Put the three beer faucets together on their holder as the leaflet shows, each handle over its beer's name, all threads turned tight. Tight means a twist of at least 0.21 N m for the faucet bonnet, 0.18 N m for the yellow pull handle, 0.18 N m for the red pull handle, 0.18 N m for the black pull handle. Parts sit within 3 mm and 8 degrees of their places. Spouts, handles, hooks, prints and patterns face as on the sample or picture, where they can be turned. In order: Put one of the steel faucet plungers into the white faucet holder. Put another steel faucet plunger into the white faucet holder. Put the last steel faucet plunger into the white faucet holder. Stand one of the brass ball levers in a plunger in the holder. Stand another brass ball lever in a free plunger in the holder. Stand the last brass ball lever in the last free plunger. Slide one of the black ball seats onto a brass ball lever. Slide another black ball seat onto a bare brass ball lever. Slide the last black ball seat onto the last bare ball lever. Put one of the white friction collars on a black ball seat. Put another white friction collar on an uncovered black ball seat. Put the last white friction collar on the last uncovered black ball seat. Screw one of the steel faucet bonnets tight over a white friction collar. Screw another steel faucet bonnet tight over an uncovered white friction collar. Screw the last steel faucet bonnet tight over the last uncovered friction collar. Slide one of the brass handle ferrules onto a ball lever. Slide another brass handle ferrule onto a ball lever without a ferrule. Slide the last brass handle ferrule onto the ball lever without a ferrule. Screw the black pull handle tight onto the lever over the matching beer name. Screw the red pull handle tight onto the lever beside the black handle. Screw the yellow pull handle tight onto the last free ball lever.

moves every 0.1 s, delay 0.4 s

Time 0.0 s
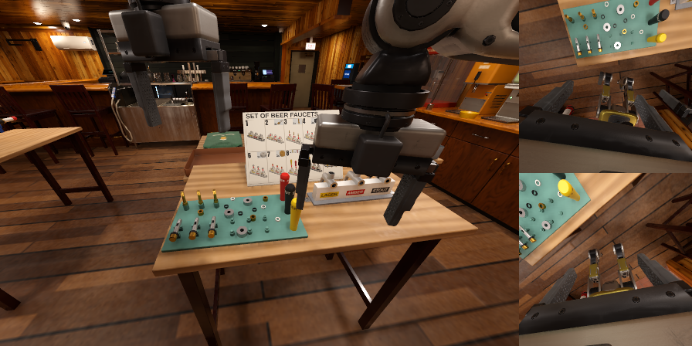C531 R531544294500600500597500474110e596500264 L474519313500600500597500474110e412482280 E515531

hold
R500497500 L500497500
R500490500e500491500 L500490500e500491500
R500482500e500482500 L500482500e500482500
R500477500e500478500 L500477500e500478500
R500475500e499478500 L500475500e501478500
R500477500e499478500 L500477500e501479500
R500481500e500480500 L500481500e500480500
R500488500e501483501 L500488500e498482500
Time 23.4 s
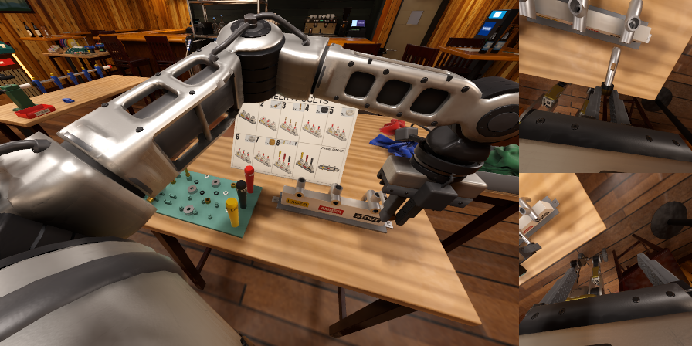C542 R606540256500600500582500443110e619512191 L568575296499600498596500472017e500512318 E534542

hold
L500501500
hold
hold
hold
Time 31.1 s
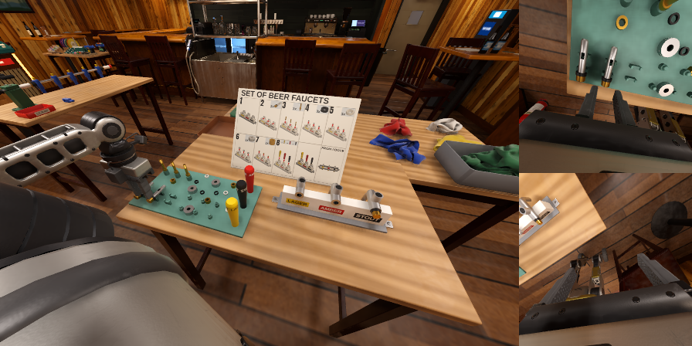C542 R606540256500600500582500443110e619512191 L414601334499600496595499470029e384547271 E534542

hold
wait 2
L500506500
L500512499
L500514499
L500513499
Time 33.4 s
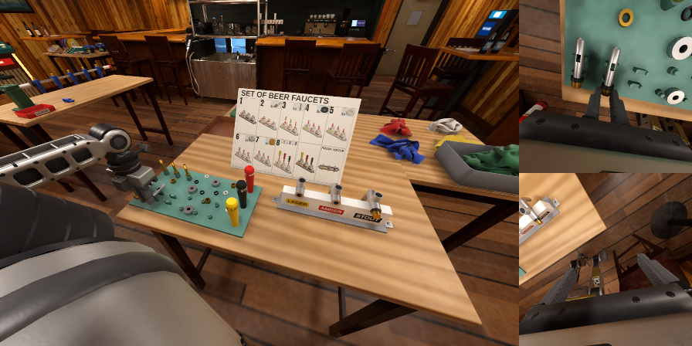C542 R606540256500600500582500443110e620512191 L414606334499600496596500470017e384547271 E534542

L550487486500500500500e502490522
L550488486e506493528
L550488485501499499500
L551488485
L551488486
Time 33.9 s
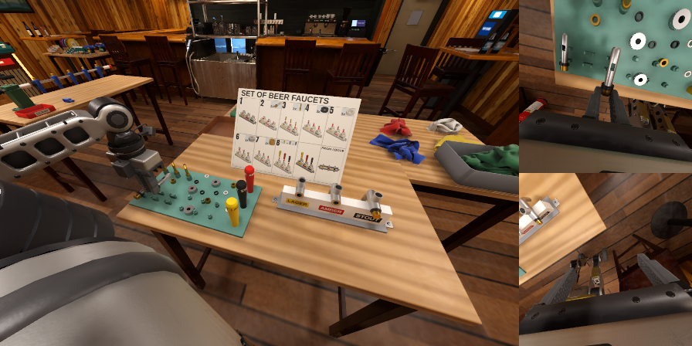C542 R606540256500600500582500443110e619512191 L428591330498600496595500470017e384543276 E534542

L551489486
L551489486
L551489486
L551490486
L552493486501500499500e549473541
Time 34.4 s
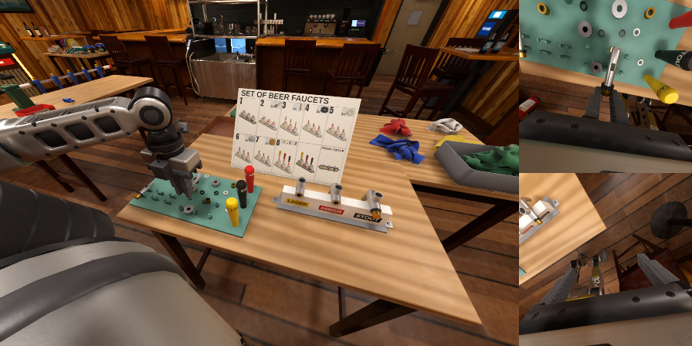C542 R606540256500600500582500443110e619512191 L455584322498600497596501471017e390536295 E534542

L552495486e554471535
L552498486
L553501486500499499500
L553504486
L552508486
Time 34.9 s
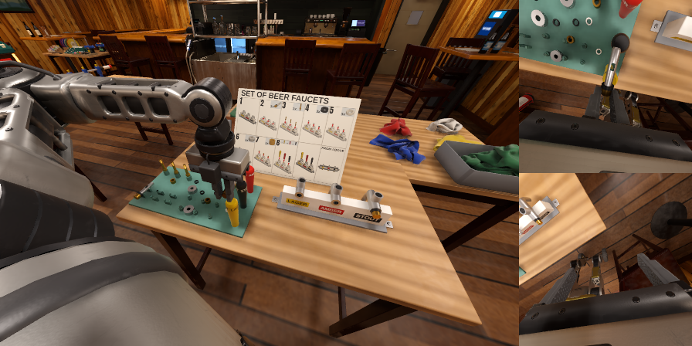C542 R606540256500600500582500443110e619512191 L483579313498600498596501471017e412523320 E534542

L551512486501500498500
L550516487e557501503
L550519488e558505498
L549520488e554508495
L548520492501499499500
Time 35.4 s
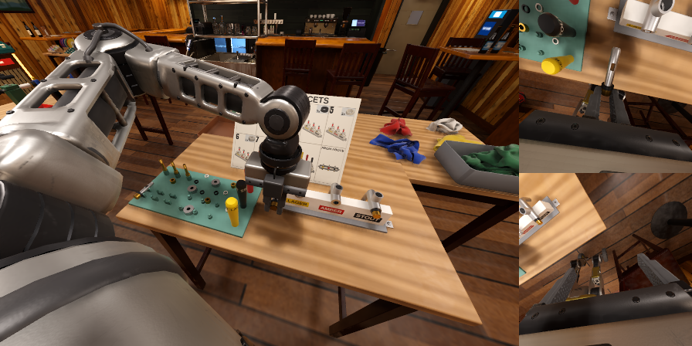C542 R606540256500600500582500443110e619512191 L511580305498600498596501472017e446514332 E534542

L545520498
L534517505
L518511512
L507505514
L502502509
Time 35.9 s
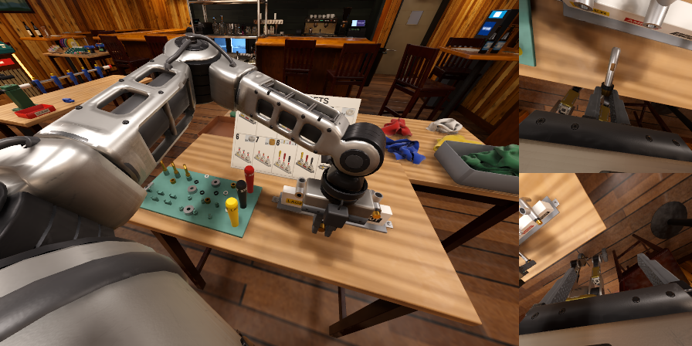C542 R606540256500600500582500443110e619512191 L538590298499600499596501472017e476517331 E534542

L501501505
hold
L501500502
hold
L500500500
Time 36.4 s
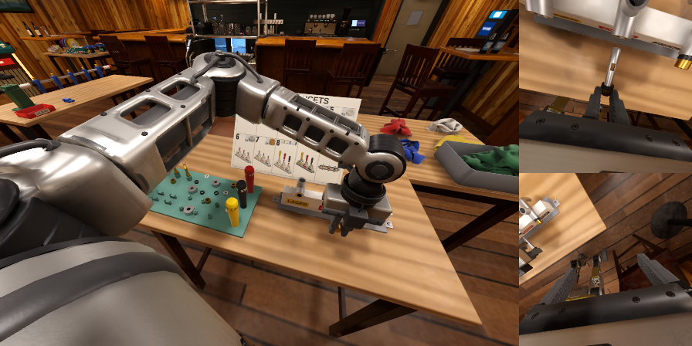C542 R606540256500600500582500443110e620512191 L547596302500600499596500473017e483522329 E534542

hold
hold
L500500501500501499500
L501499502500501497500
L501499503500501496500
L501500503500501497500
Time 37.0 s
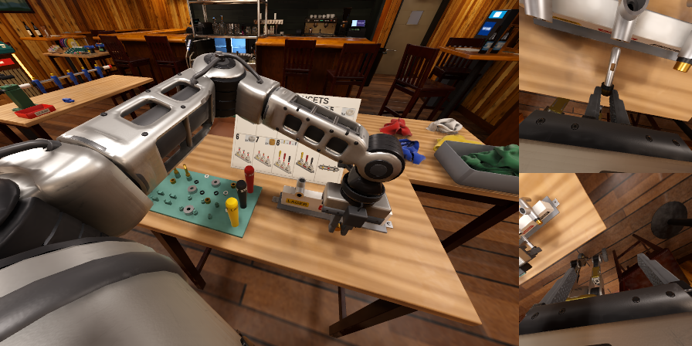C542 R606540256500600500582500443110e619512191 L548596302500600500596500472017e483522329 E534542

L501500504500501498500
L501500505500500498500
L502500506
L502500507
L503500510
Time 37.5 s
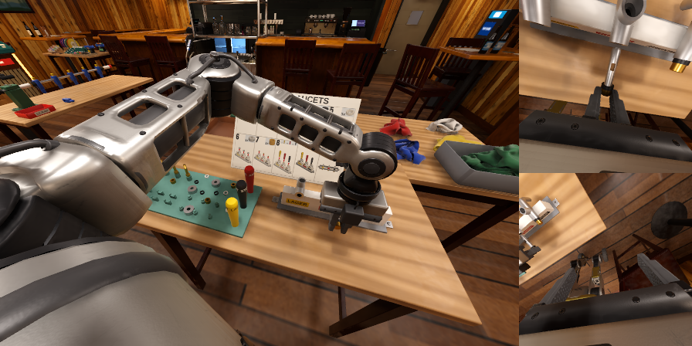C542 R606540256500600500582500443110e620512191 L548596303504600500596496471017e481522330 E534542

L504500514
L505500517
L505500518
L505499517e499498500
L504499515
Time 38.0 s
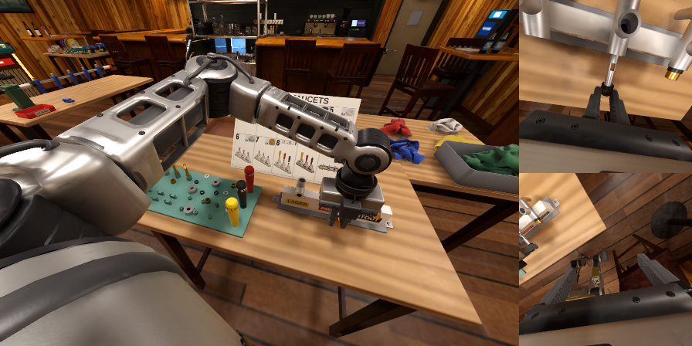C542 R606540256500600500582500443110e619512191 L549596307506600499595494471017e480523331 E534542

L502500511
L500502507
hold
L499501502500500500500
hold
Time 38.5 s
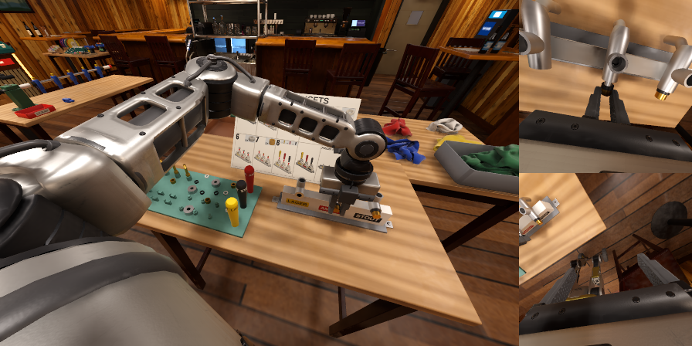C542 R606540256500600500582500443110e619512191 L552596317506600499595494471017e480524331 E534542

hold
L499501502500500501512
hold
hold
hold
L500495499
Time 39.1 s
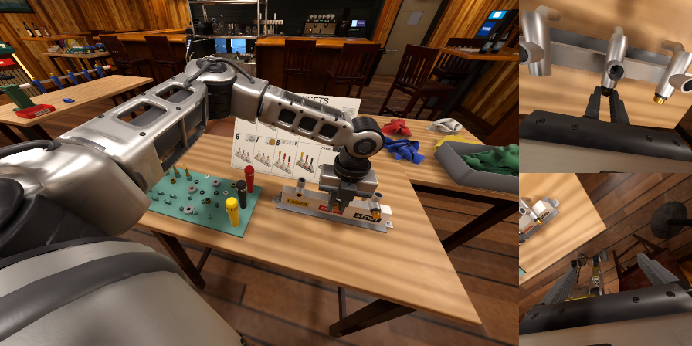C542 R606540256500600500582500443110e619512191 L552596318507600499595493470017e479524331 E534542

L499487500
L492479501
L481472502
L468474504
L456483506e457487505
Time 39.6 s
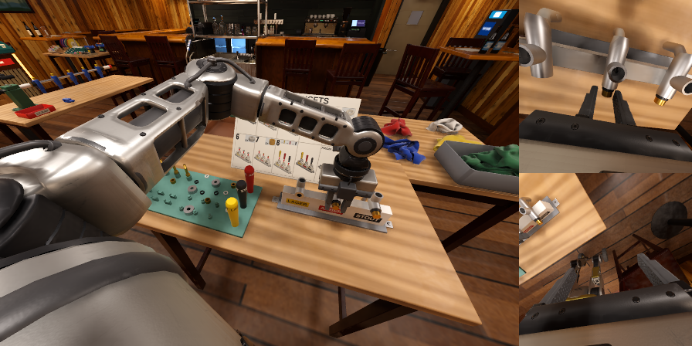C542 R606540256500600500582500443110e619512191 L552595318506600499595494470029e479524331 E534542

L450491506499500501500
L449494506
L449495506
L448495506500500502500
L448494507
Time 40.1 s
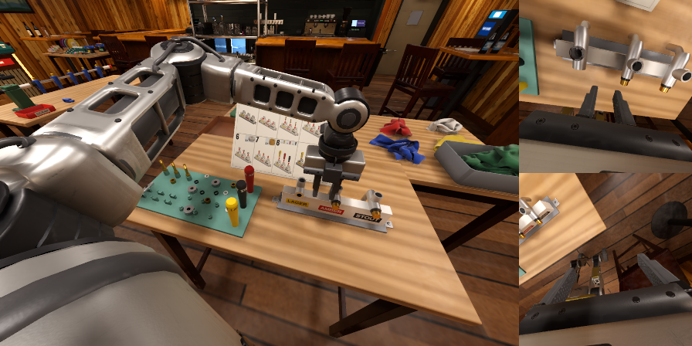C542 R606540256500600500582500443110e619512191 L538583320506600499595494470029e465517333 E534542

L449494507499500501500
L449495506499500501500e450506481
L449495506e452507477
L449495506500500502500
L449495507
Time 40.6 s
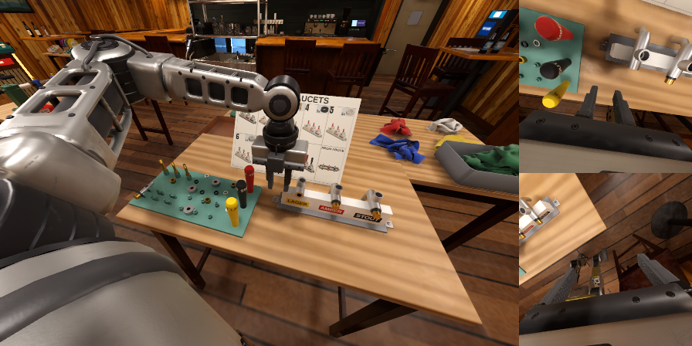C542 R606540256500600500582500443110e619512191 L510580324505600499595495470029e436518331 E534542

L449497507
L449499507499500501500
L448502507499500502500
L448504507
L449506507
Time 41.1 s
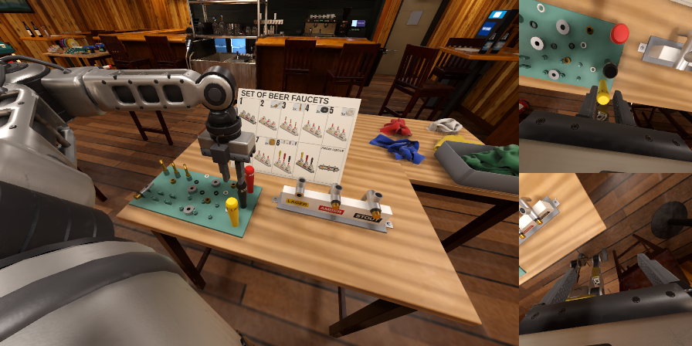C542 R606540256500600500582500443110e619512191 L482577327503600498595496470029e409524318 E534542

L449509507500500502500e482521463
L450512507
L451515507
L451518507
L452520506499500502500
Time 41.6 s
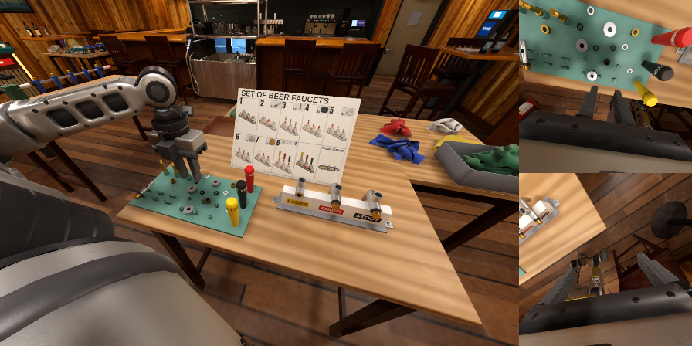C542 R606540256500600500582500443110e620512191 L454578331502600497595497470029e391535296 E534542

L453521506e496507479
L454521506e497508480
L456521506500500501500e498505485
L460520505e499502490
L469517504
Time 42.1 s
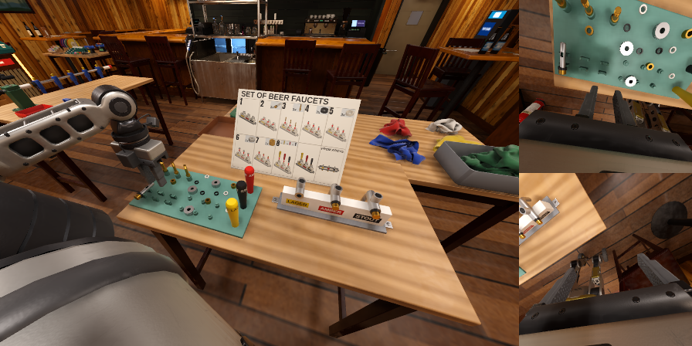C542 R606540256500600500582500443110e620512191 L424589335500600496595499470029e384544276 E534542

L481513502
L491509501
L498505501500500501500
L500503501
hold
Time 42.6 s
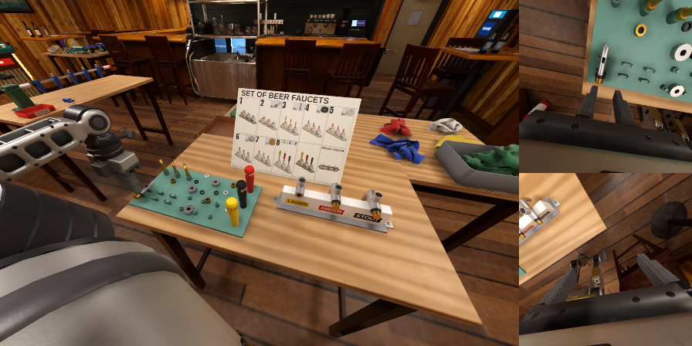C542 R606540256500600500582500443110e620512191 L404598337500600495595499470029e384545270 E534542

hold
hold
hold
hold
L500506500
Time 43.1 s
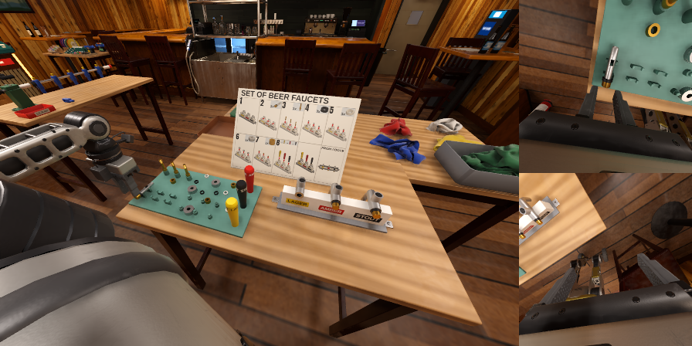C542 R606540256500600500582500443110e619512191 L402601337499600495595500470029e384545270 E534542

L500512500
L500514500
L500513500
L500509500
L500506500
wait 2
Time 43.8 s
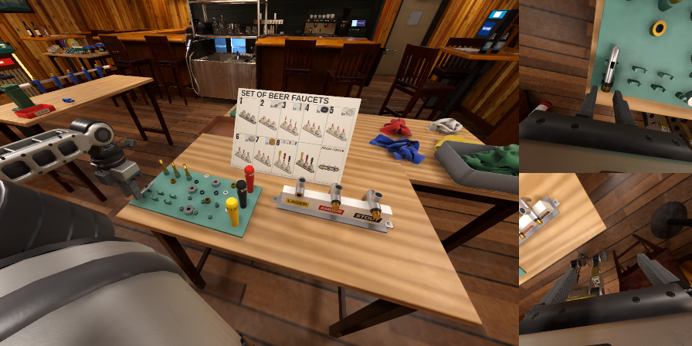C542 R606540256500600500582500443110e619512191 L402606337499600495595500470029e384545271 E534542

hold
L500500500500500500471
hold
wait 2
L500495500e501505499
L500488500e500503497
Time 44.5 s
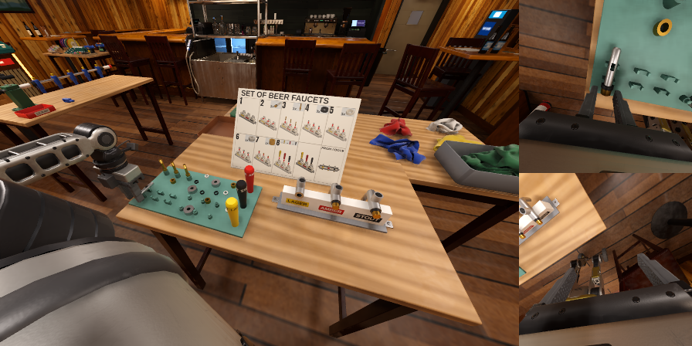C542 R606540256500600500582500443110e619512191 L402608337499600495595500470029e384545271 E534542

L503477500e499498498
L508466498e499497499
L519465494500500500500
L534473490
L545480487500499500500e499490507
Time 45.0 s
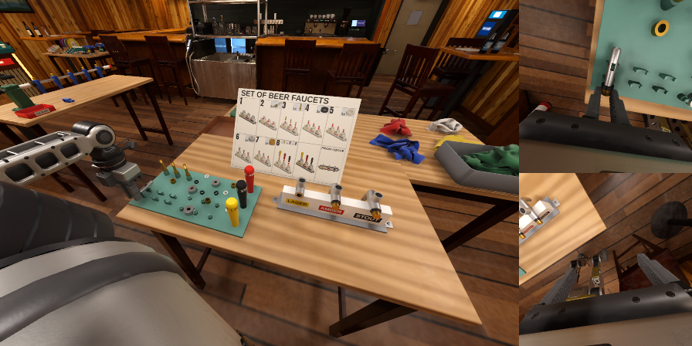C542 R606540256500600500582500443110e620512191 L402606337499600496595500470017e384546270 E534542

L550485486
L550487486500500499500
L550488486501500499500
L550487485
L551487485e508493532
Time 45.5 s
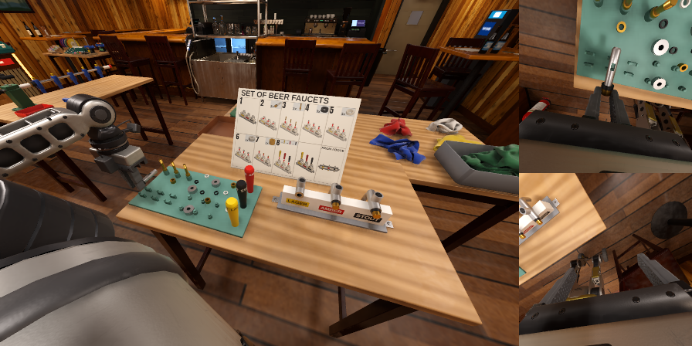C542 R606540256500600500582500443110e619512191 L416590333498600496596501471017e384543272 E534542

L551488486e512492538
L550489486500500499500
L551490486
L551492486
L552495486501499499500
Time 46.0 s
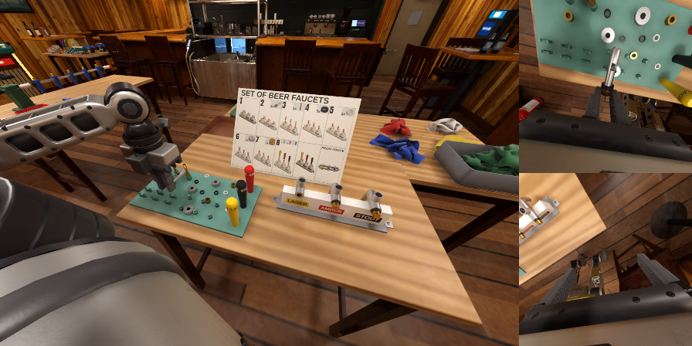C542 R606540256500600500582500443110e619512191 L443583325498600497596501471017e386538285 E534542

L552499485
L552503485e547478542
L552506486e553480538
L551510487
L550516486
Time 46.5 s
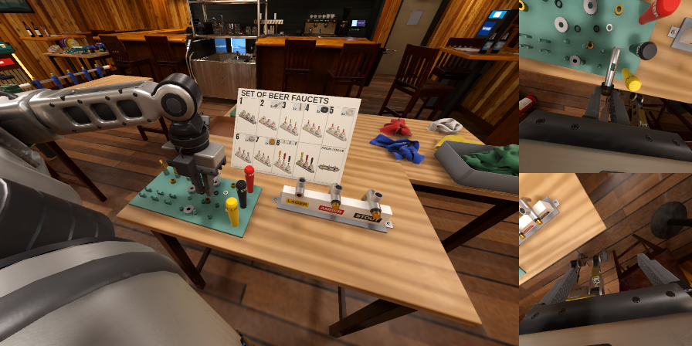C542 R606540256500600500582500443110e619512191 L471578317499600498596501471017e400529310 E534542

L549519487501500499500
L548521488
L547522491
L544522497501499499500
L533518505e533507502
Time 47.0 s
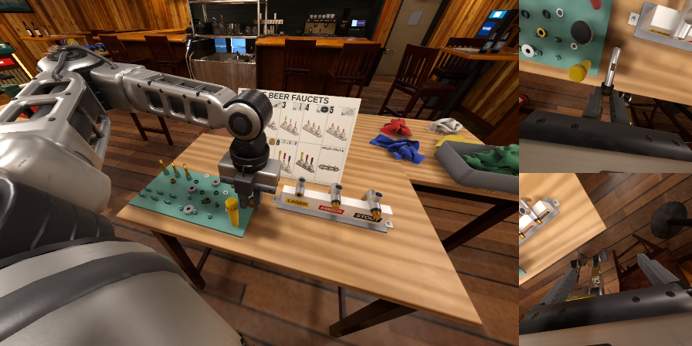C542 R606540256500600500582500443110e619512191 L499583309499600498596501472017e430520330 E534542

L518511512e511503501
L507505513500500499500e501500500
L502502509e498499500
L501501505e499501500
hold
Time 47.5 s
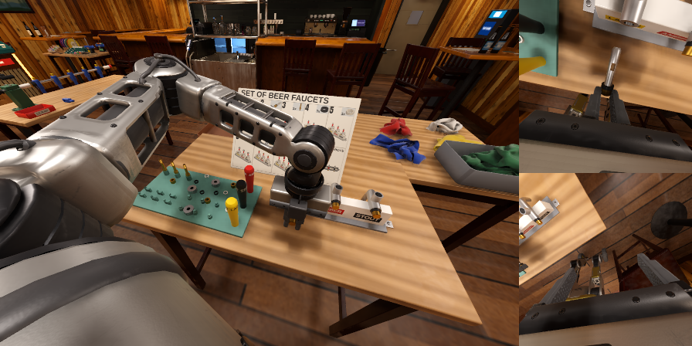C542 R606540256500600500582500443110e619512191 L522594305499600500596501472017e458524335 E534542

hold
hold
L501499502500500498500
L501499503500501497500
L501500503499501496500
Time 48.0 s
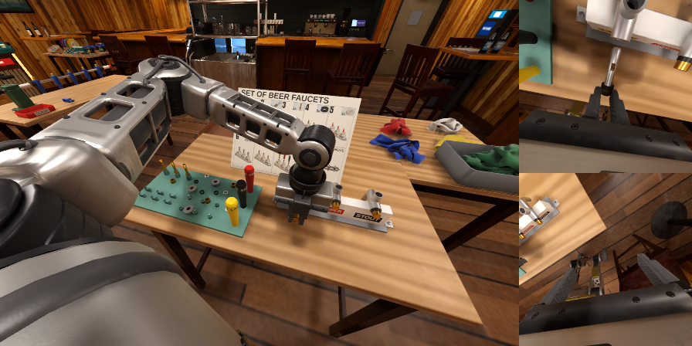C542 R606539256500600500582500443110e619512191 L524595309500600500596500472017e458524335 E534542

L501500504499501496500
L502499505
L502499507500500499500
L503500509
L503500512
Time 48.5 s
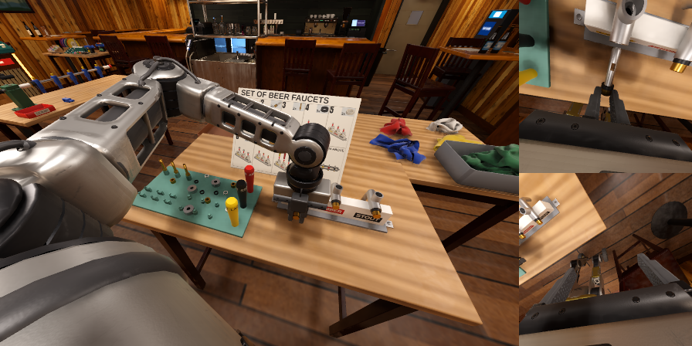C542 R606539256500600500582500443110e619512191 L524595311505600499596495471017e455525335 E534542

L504500516
L505500519
L506500520
L505500519
L503501514
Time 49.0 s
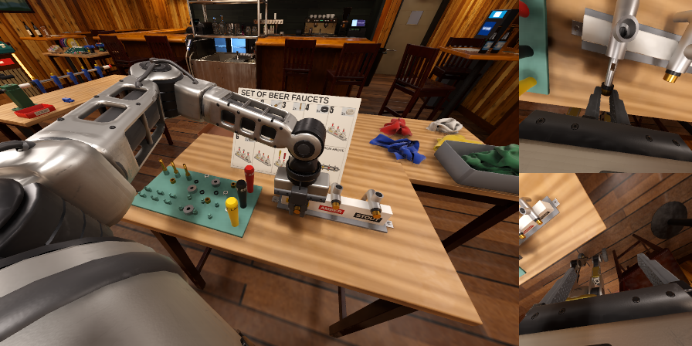C542 R606539256500600500582500443110e619512191 L525595315506600498595494471017e454525335 E534542

L501501508
L500501504
hold
hold
hold
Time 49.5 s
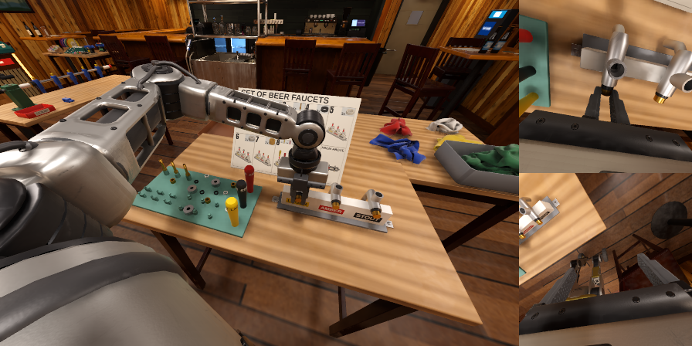C542 R606539256500600500582500443110e619512191 L528595325506600498595494471017e454526335 E534542

L499501502500500500512
hold
hold
hold
L500495499
L499487500
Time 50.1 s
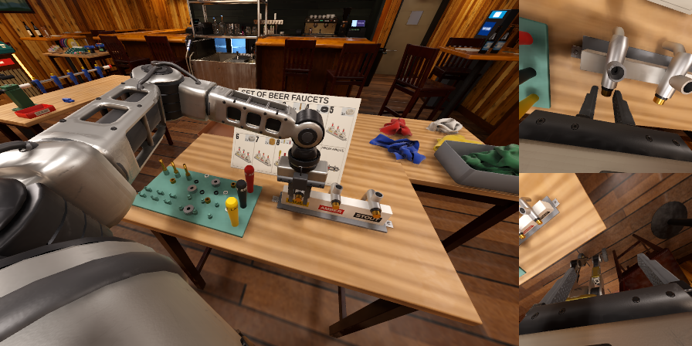C542 R606539256500600500582500443110e619512191 L528596325506600498595494471029e454527335 E534542

L493478503e490488499
L481471508e478485497
L469474513e466489495
L458484517500499501500e459496492
L453491520e455500489
